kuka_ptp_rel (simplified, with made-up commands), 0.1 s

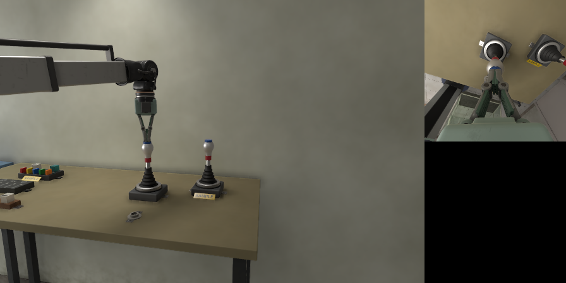R joints 11 96 197 197 0 -95 -46, 884 -160 217, 1 0 -100, 58 -81 1, 0. Torso joints 657. Camera 108 -690 368, 92 34 -18, 35 -94 1

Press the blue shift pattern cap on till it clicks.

PTP_REL {A1 -0.01, A2 0.77, A3 0.3, A4 0.3, A5 0.00, A6 -0.75, A7 0.00}
GRIP(0.1)
